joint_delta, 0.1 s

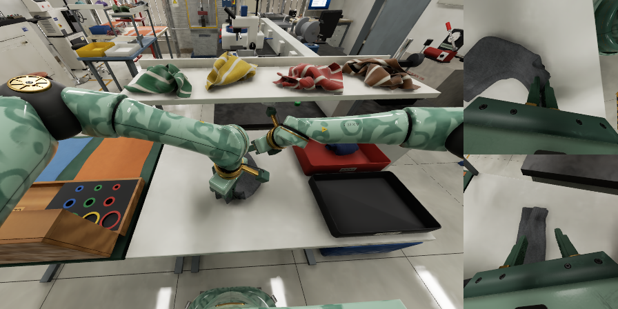R joints 102 40 -110 107 -142 49 -135, 587 -116 89, 55 33 -77, 50 -87 -1, 55. L joints 106 10 -109 106 114 -83 -7, 406 -12 75, 2 -2 -100, -80 59 -3, 6. Torso joints 272. Base. Head -3 48. Camera 172 -4 505, 67 -3 -74, -5 -100 0

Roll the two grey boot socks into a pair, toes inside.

L528526509509541481487498 B500500500 E499500
